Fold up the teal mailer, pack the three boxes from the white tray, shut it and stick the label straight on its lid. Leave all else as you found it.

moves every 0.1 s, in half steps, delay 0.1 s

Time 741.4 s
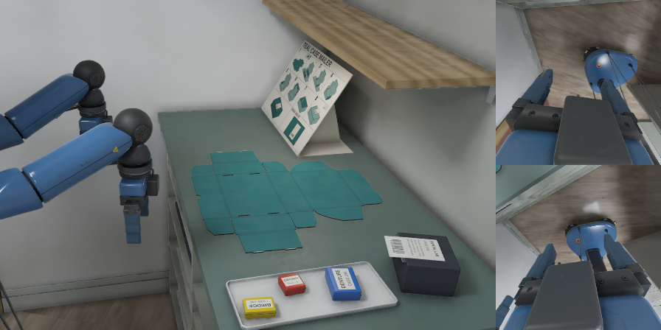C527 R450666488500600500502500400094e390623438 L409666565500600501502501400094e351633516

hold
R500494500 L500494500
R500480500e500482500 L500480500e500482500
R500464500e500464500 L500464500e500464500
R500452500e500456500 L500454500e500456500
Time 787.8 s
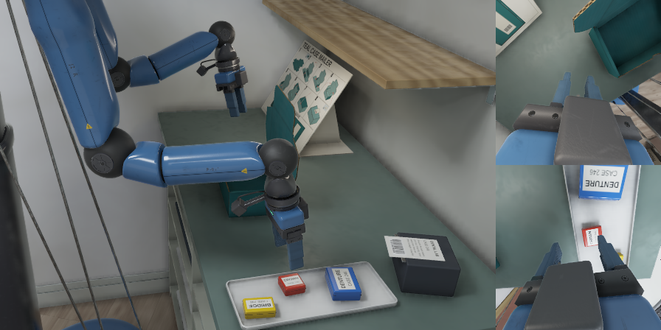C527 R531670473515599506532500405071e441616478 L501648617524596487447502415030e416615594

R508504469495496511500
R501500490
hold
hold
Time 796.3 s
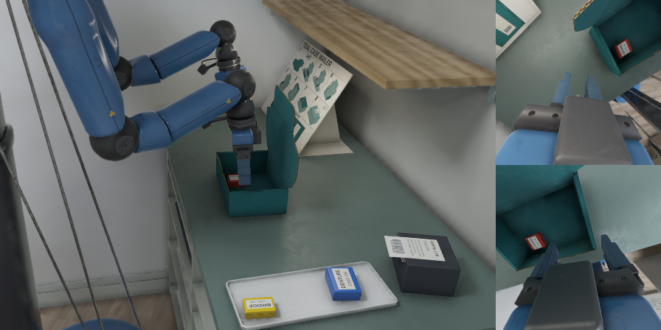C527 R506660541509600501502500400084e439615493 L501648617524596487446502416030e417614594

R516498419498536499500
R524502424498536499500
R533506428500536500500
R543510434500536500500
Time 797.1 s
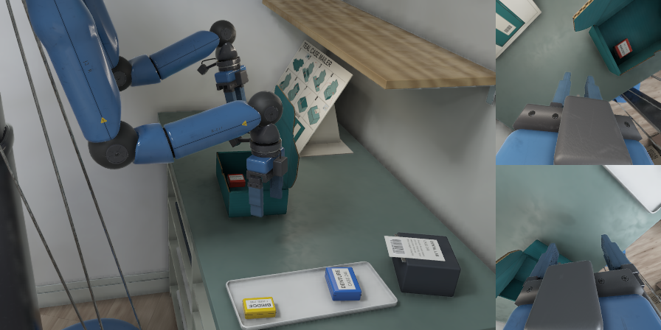C527 R521663509508600496448500414084e442615486 L501648617524596487446502416030e417614594

R556512442498534499500
R554512441498534499500
R554510441500536500500
R556510442500536500500
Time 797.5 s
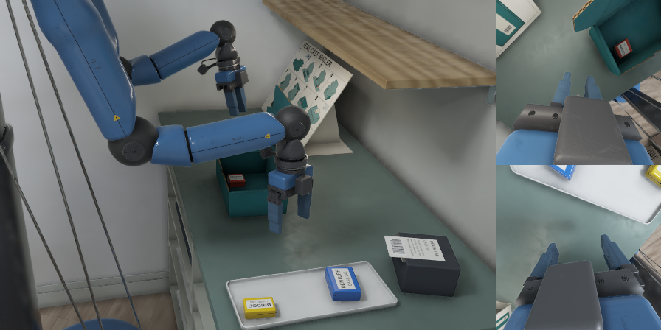C527 R534665496506600494427500432084e452612485 L501648617524596487446502416030e417614594

R556510440499536498500
R554512439499536498500
R554512441500534500500
R553510445500534500500
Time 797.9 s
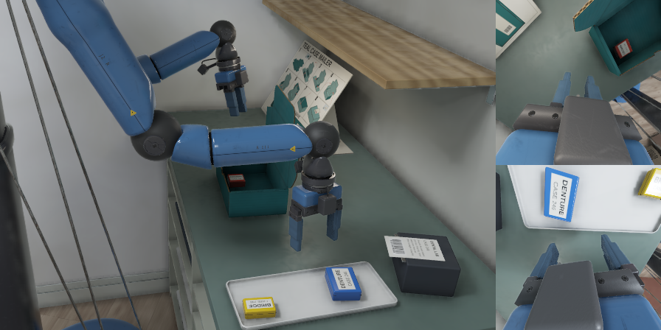C527 R546668483504600492411500455084e464607482 L501648617524596487446502416030e417614594

R549508448498536499500
R541508454499536498500
R531506466501532498500
R518502483500520500500
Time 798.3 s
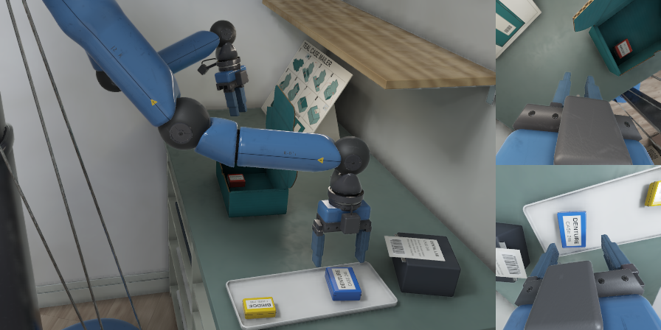C527 R557671471502600491402500481084e477599478 L501648617524596487446502416030e417614594

R506498495
hold
hold
R500498500
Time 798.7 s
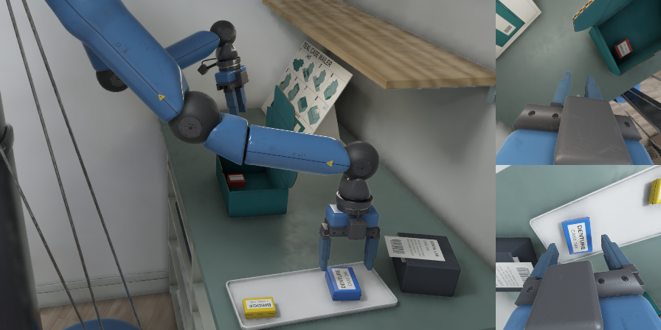C527 R559671469501600491401500490084e481596477 L501648617524596487446502416030e417614594

hold
R500510500500502500500
R498526501500504500500
R498536501500504500500
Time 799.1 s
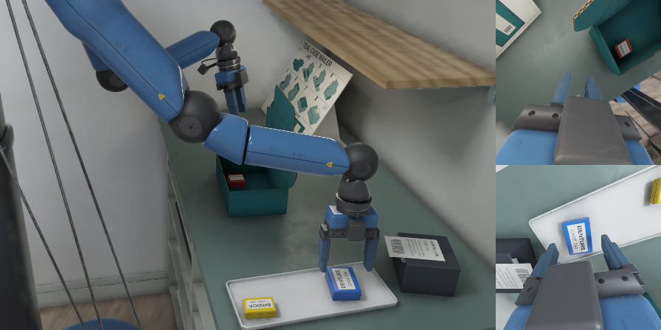C527 R559673469501600491400500491084e481595477 L501648617524596487446502416030e417614594

R498538501500504500500
R499534502501502498469
R502526501
R500516500500500500500
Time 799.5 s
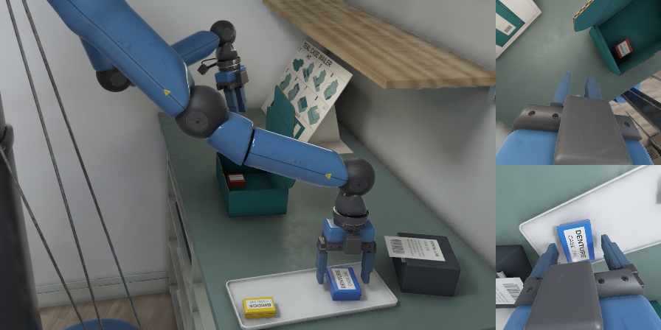C527 R559681469501600491400500493084e484593477 L501648617524596487446502416030e417614594

R500506500
hold
hold
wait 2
R500480500
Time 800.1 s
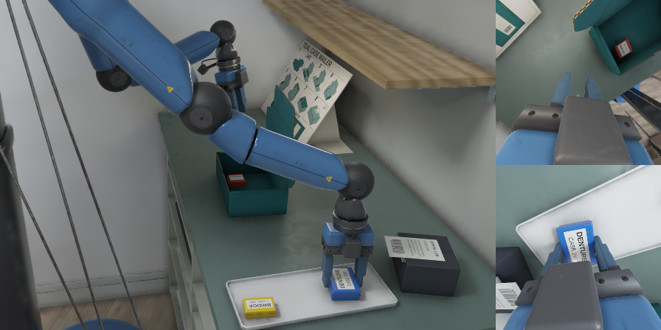C527 R559682469501600491400500493057e486591477 L501648617524596487446502416030e417614594

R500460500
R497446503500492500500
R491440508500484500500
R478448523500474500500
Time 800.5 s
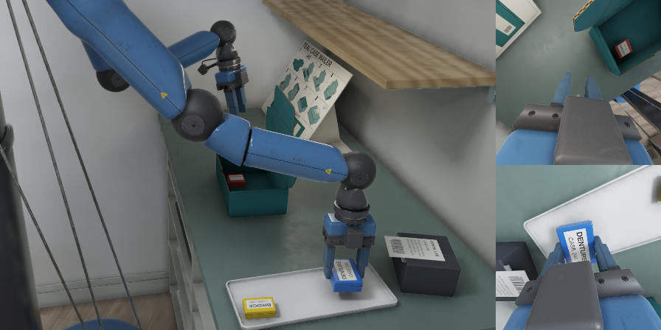C527 R559675469501600491400500490057e481595477 L501648617523596487446502416030e417614594

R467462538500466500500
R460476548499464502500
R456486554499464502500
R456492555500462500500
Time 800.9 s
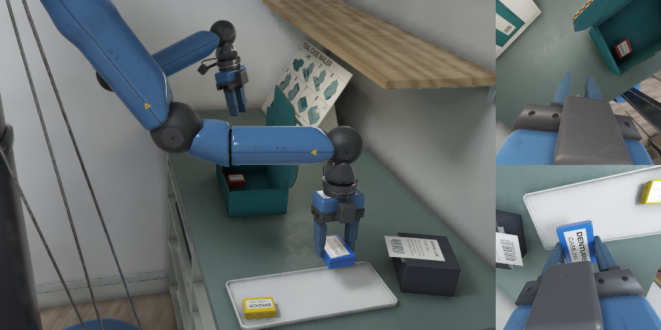C527 R553666477503600492405500468057e471603480 L501648617524596487446502416030e417614594

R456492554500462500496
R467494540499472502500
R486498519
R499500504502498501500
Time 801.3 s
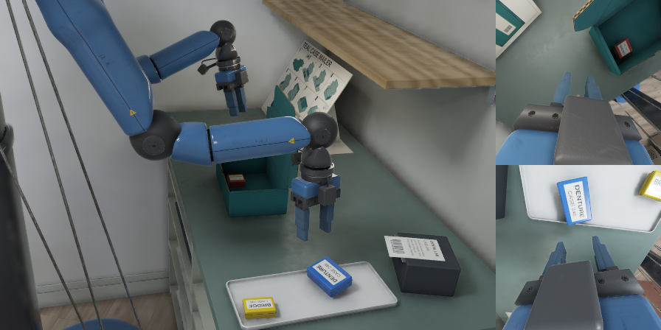C527 R544664488505600492417500444053e461609484 L501648617524596487446502416030e417614594

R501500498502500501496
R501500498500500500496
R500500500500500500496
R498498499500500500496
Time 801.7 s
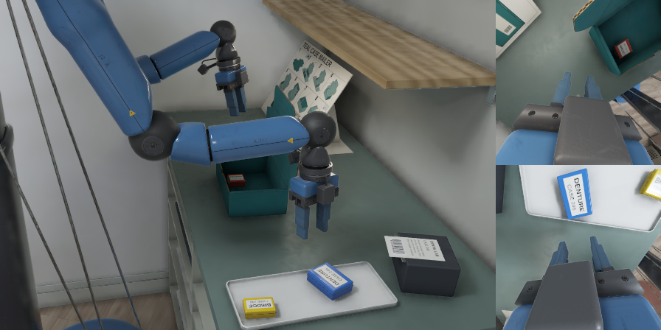C527 R544664488505600493418500443045e461609484 L501648617523596487446502416030e417614594

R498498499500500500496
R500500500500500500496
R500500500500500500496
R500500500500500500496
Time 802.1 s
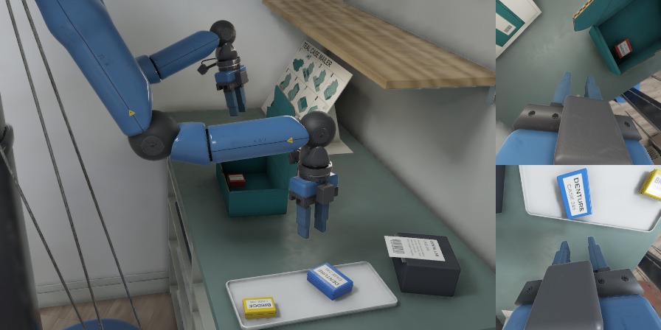C527 R543664488505600493418500443037e461609484 L501648617524596487446502416030e417614594

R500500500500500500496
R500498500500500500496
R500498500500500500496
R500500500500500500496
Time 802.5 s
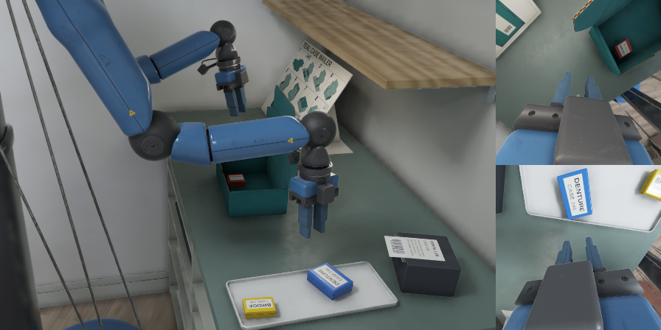C527 R543664488505600493418500443029e461609484 L501648617524596487446502416030e417614594

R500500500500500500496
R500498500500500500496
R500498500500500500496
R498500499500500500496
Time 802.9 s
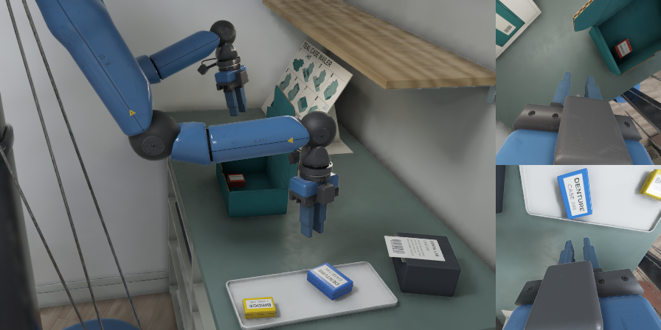C527 R544664488505600493418500443021e461609484 L501648617524596487446502416030e417614594

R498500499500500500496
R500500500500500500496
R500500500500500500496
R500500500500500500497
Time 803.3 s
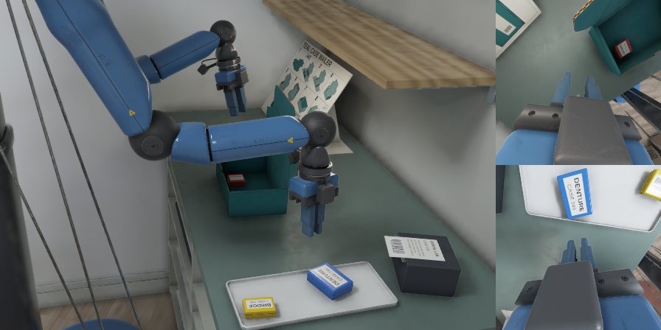C527 R543664488505600493418500443013e461609484 L501648617524596487446502416030e417614594

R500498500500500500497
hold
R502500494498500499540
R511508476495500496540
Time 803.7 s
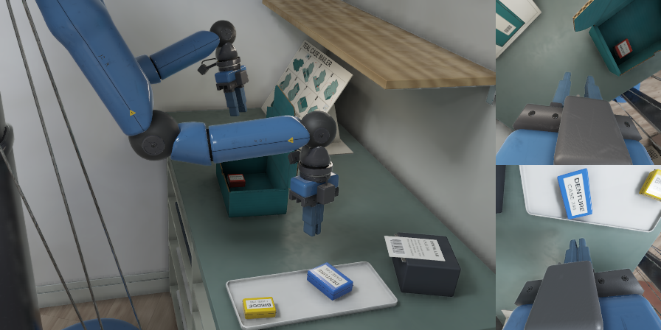C527 R544664488505600493418500443005e461609484 L501648617524596487446502416030e417614594

R521516458492498493540
R530522444492496493540
R531524439492496493540
R527520446490496493540
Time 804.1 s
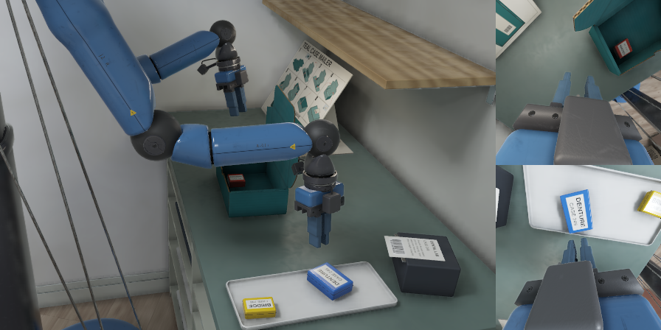C527 R548667480509599488419500442019e463608482 L501648617524596487446502416030e417614594

R521514458490498493540
R511508478495500494539
R502502492499500498500
hold
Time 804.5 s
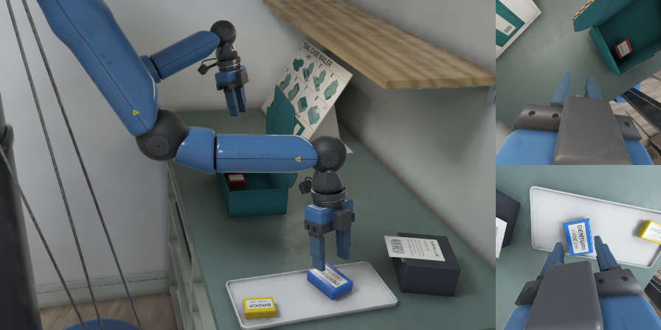C527 R553671471513598482420500440066e465607480 L501648617524596487446502416030e417614594

hold
hold
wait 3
R499498502
hold
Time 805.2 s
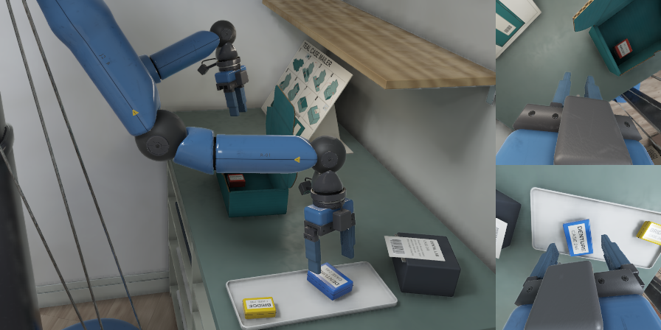C527 R553671471514597482420500440084e465607480 L501648617524596487446502416030e417614594

hold
R500502500
R501518498
R501534496500502500500
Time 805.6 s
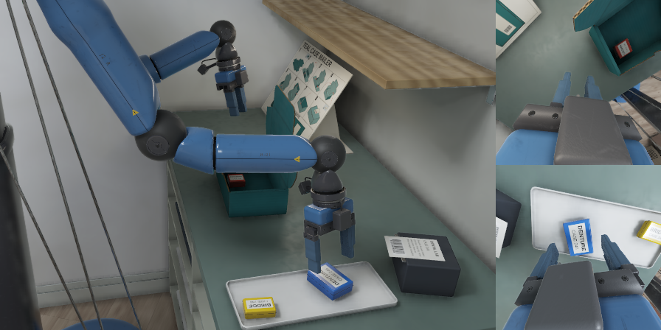C527 R553671471514597482420500440084e465607480 L501648617524596487446502416030e417614594

R501540498500504500500
R500536500500502500469
R500530500
R500522500
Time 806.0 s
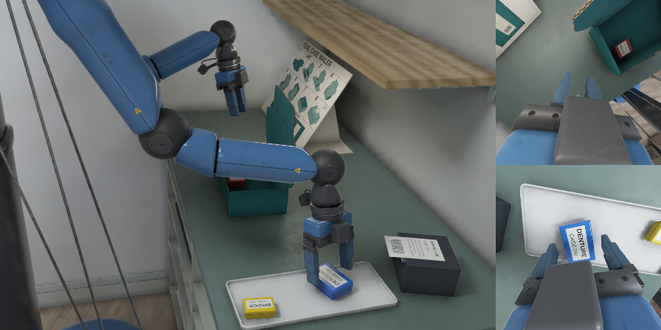C527 R553679471513597482419500442084e467606480 L501648617524596487446502416030e417614594

R500510500
hold
hold
R498470499
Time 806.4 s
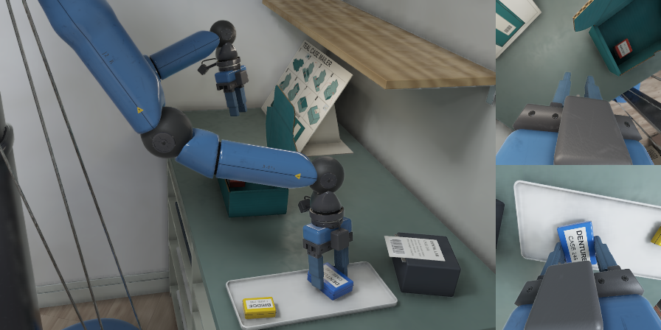C527 R553682471513597482419500442057e468605480 L501648617524596487446502416030e417614594

R497440503500498500500
R488428519500486500500
R474432538500472500500
R456452560500466500500
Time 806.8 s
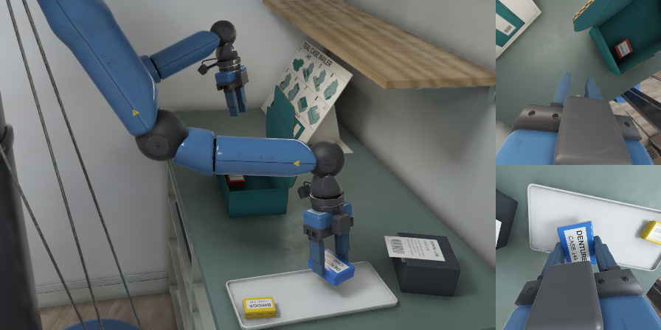C527 R552672472514597483422500438057e464607480 L502648617523596487446502416030e417614594

R447474576500464500500
R444486581500462500500
R443488583499462502500
R445488584499464502500
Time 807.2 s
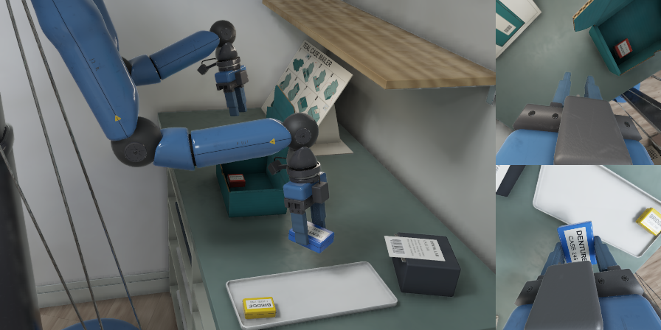C527 R541664487519597487441501419057e451613484 L501648617524596487446502416030e417614594

R446488582500464500500
R444488581502462501500
R446486582502462501500
R449488583500464500500
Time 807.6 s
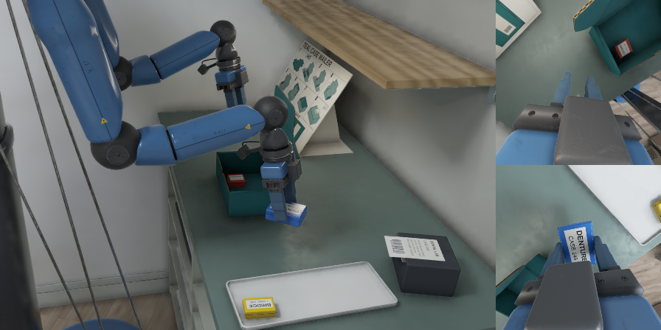C527 R529661506522597493467500406057e441616486 L501648617523596487446502416030e417614594

R455490586500464500500
R467494592500464500500
R479498596501464502500
R485500598501464502500
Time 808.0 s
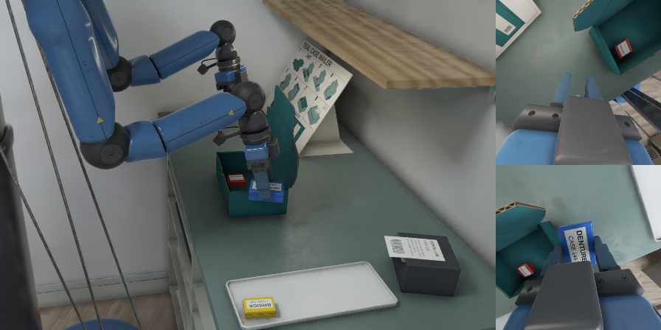C527 R519659525523597498494500400057e437616488 L501648617524596487446502416030e417614594

R488500599502466501500
R489502597500476500500
R489512591500490500500
R490542566
